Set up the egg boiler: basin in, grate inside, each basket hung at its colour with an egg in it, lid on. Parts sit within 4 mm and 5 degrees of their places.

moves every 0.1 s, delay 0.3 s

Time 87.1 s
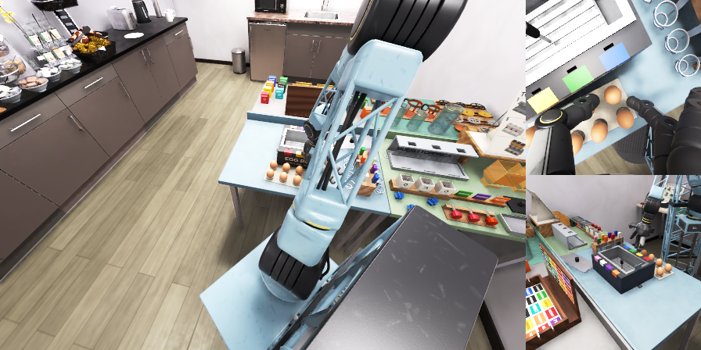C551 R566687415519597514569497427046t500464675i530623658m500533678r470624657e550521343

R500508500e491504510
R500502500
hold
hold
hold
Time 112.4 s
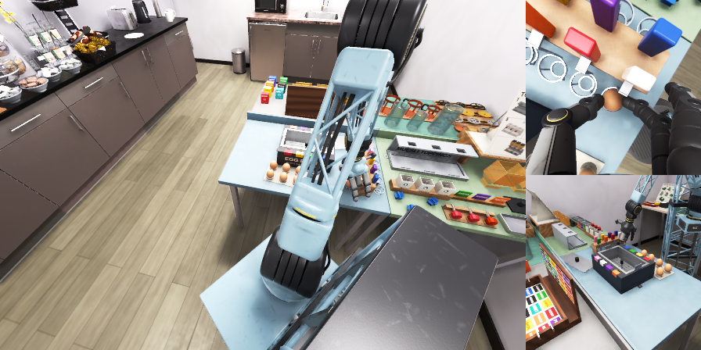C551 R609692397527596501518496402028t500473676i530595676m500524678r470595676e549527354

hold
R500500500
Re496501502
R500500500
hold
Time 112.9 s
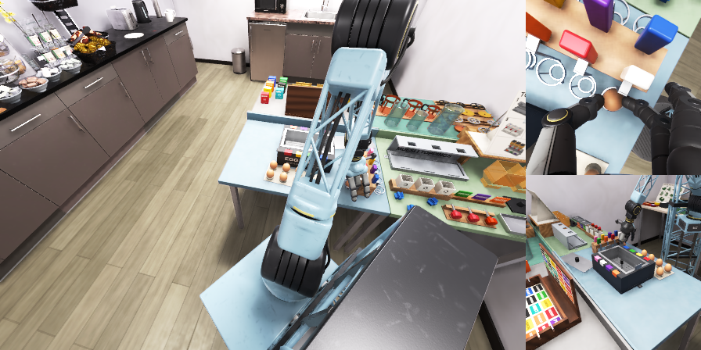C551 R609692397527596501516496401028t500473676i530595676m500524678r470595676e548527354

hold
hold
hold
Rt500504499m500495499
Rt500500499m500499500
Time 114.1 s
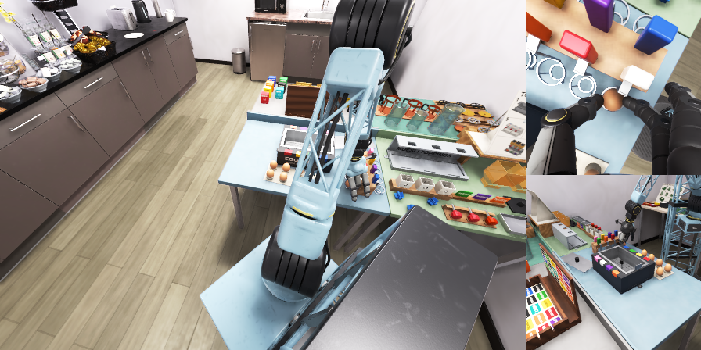C551 R610692397527596501516496401032t500471676i530595676m500526678r470595676e547527355

Rt500498500i500516490m500502500
R500495500i500511492r500515489
R500487500i500512490r500511491
R500476499i500510492r500509493
R500466500i500507494
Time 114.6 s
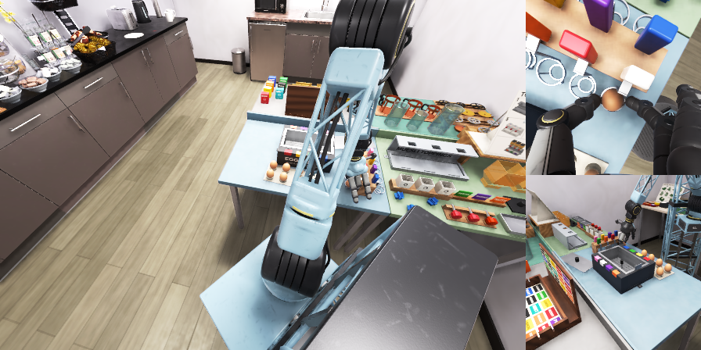C551 R610692397527596501516496401042t500466676i530613666m500532678r470614666e547527354

R501458500499496501500r500502498
R504454501498490504500e500481465
R508459501496485507500e509486468
R509476502495480509500e519496481
R510492503494477510500r500503497e526504492
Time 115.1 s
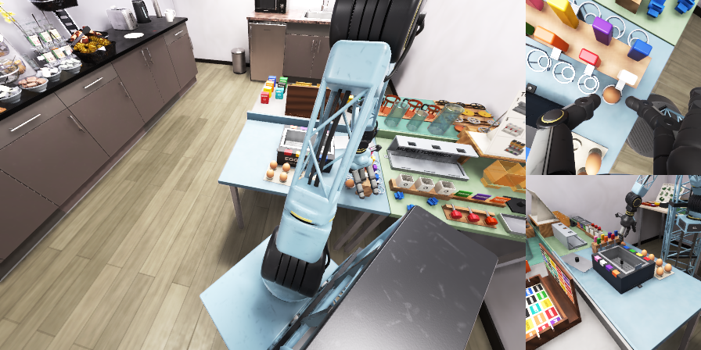C551 R610673397525597501523495403042t500466676i530624657m500532678r470622659e544518340

R512498504492475510500r500503497e529509500
R514499504490471510500r500503497
R514500505488468510500r500503497
R513501505486468509500r500503497
R513501505486469507500r500503497
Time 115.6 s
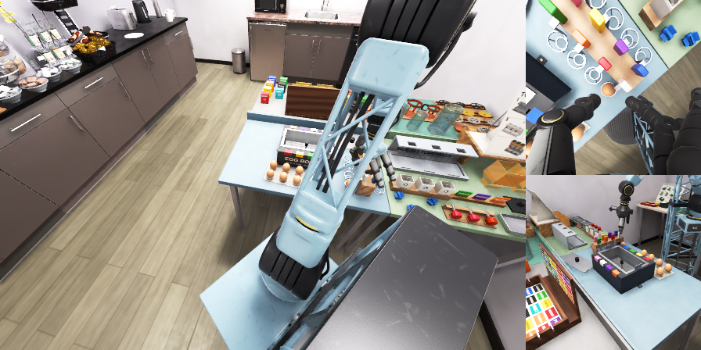C551 R616666399508600495564491424042t500466676i530624657m500532678r470618662e556519336

R511501505487471505500
R509501503489476503500e511513514
R506500502492482501500e507509510
R504500501495490500500r500506495e503505506
R501500501498496500500
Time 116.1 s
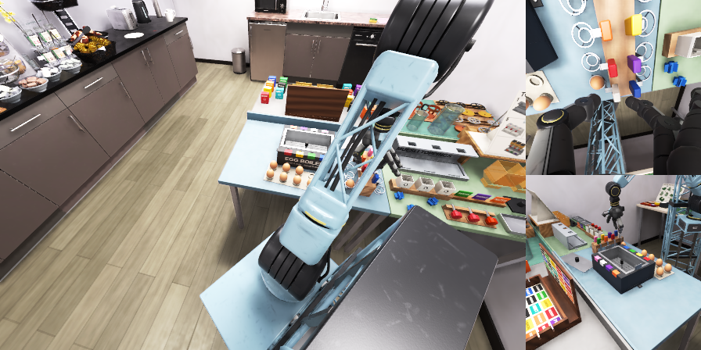C551 R622666401504597476594488468042t500466676i530624657m500532678r470616665e566528345

hold
Rr500505496
Rr500505496
Rr500505496
Rr500504496
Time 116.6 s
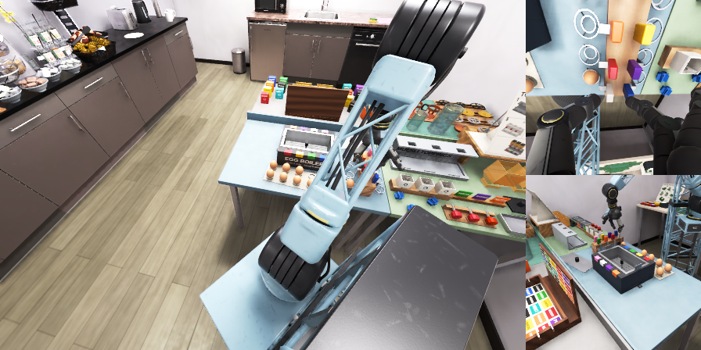C551 R623666401507595470597487482042t500466676i530624657m500532678r470619662e567529346

hold
hold
R498492499502505499500m500499500
R495485498505511498500t500504499i500498502m500494499r500498502
R490484497509519496500t500501500i500501500m500499500r500501500
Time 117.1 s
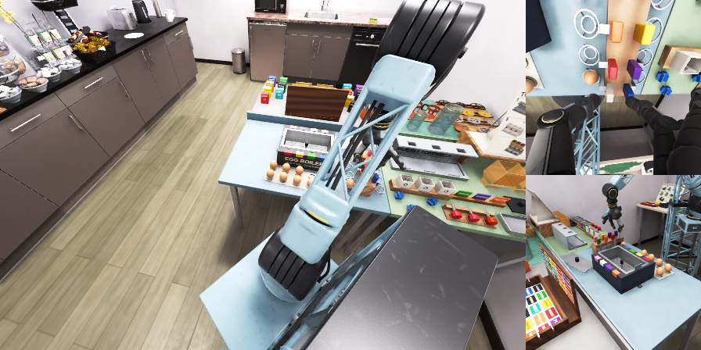C551 R623666401507595470597487481042t500466676i530624657m500532678r470624658e567529346

R484489496511526495500t500502500i500500501m500498500r500500501
R480495495513531492500i500501499m500502501r500501499
R477501495513532490500
R480513496511531490500m500501500e477489493
R484525497509530489500e482497505
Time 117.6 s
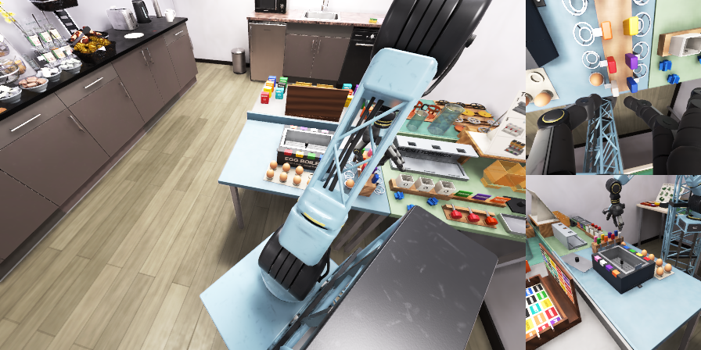C551 R618661400506598482585485449038t500468675i530624658m500529678r470624658e558521338

R490537498507527489500
R493545499506524489500
R496544500504520491500
R498535501502514493500
R499521500501508495500
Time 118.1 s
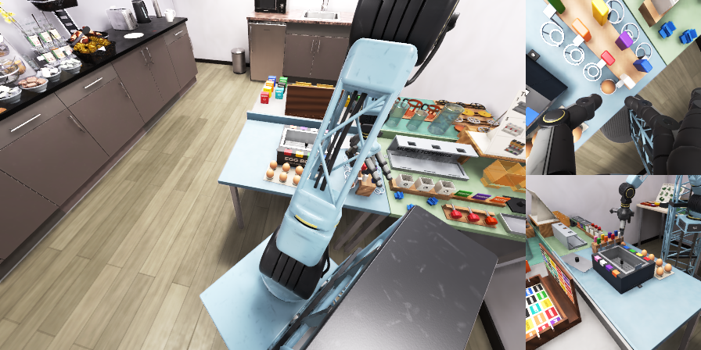C551 R610676399521598493537486408038t500468676i530625657m500530678r470625657e548521344

hold
R500501500
hold
R500500500
hold
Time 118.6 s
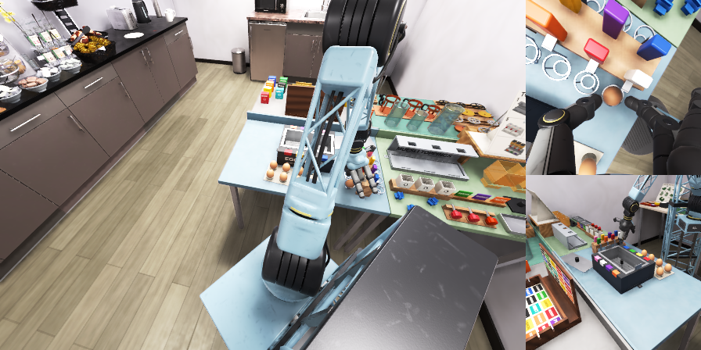C551 R609686399527596492523485404038t500468676i530625657m500530678r470625657e544526355

hold
R501506499500499500500
R501512498500498501500
R501515498
R501513499500499500500e506506507
R500508500
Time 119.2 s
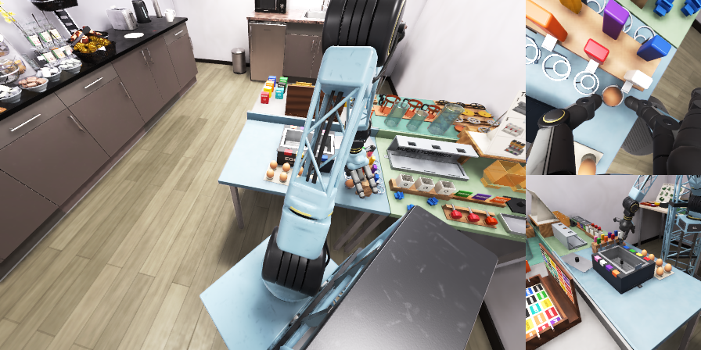C551 R609688398526596492524485404038t500468676i530625657m500530678r470625657e545527356

hold
hold
hold
hold
Rt500503500m500497500
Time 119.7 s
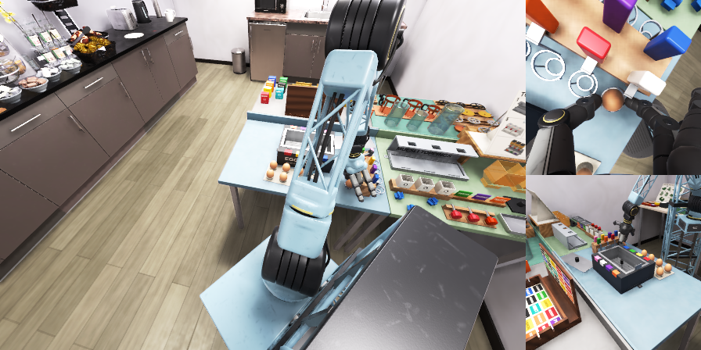C551 R610692398527596492525485404038t500468676i530625657m500530678r470625657e546529358

Rt500504500m500495500
Rt500504500
Rt500504500m500495500
Rt500501500m500499500
Rt500502500i500499501m500496499r500499501
Rt500504499i500494505m500491497r500494505
Rt500507498i500493506m500488496r500493506
Ri500493506r500493506
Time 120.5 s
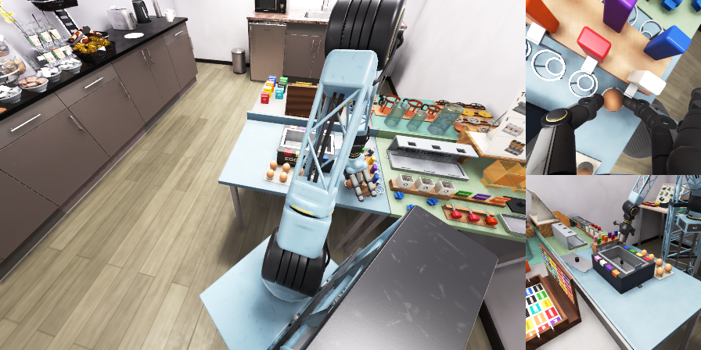C551 R610692398527596492525485404031t500472676i530625657m500526678r470625657e546529358

R500499499501500500500t500508498i500492506m500489497r500492506
R500498499503500500500i500492506r500492506
R500498498505500501500i500492506m500491498r500492506
R500499498506500501500t500504499i500492505m500495499r500492505
R501500497506500501500i500495503r500495503
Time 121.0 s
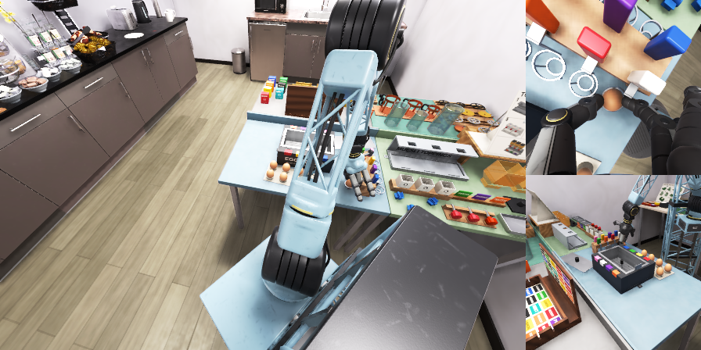C551 R610692398527596493525487404027t500473676i530615665m500523677r470615665e546528357

R501501498505500501500i500499500r500499501
R501502499i500499500r500499500
R500502500501497501500
R500502500500492500500i500499500r500501499
R501503499500492500500i500501499r500501499
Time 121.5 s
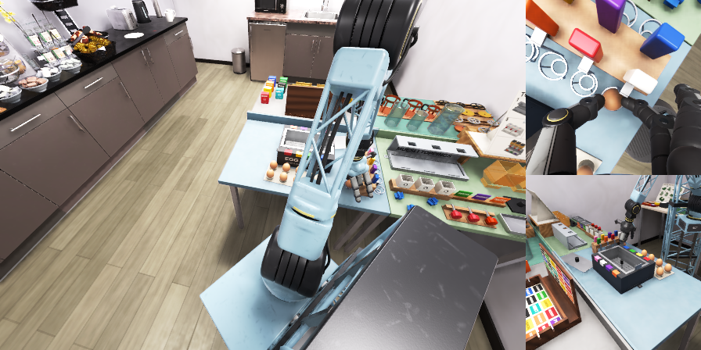C551 R610692397525597503525496403026t500474676i530607670m500523677r470608670e549526353

hold
R500503500500504500500
R500503500500514500500
R499502500500515500500
R500502500500509500500
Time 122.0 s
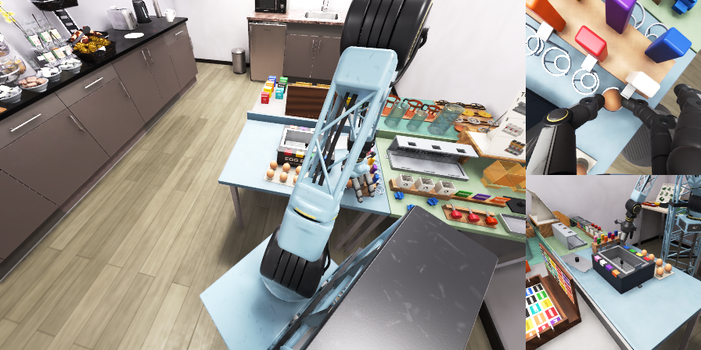C551 R610692397525597505533497406026t500474675i530607669m500523677r470607670e551526352

R500503500500500500500
R500503500499493500500
R500502499499492500500
hold
hold
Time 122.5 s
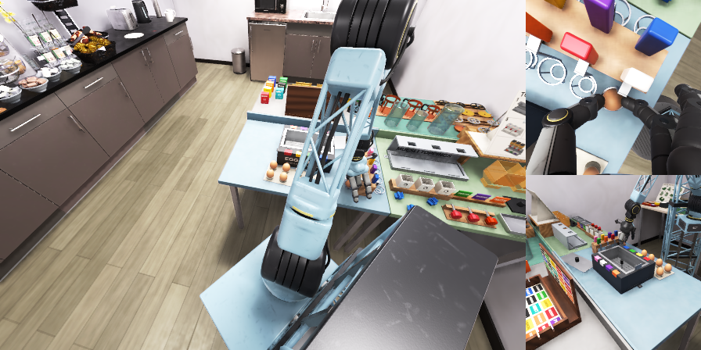C551 R610692397525597502520497402026t500474675i530607669m500523677r470607670e548527354

R501502500
hold
hold
R500500500
hold
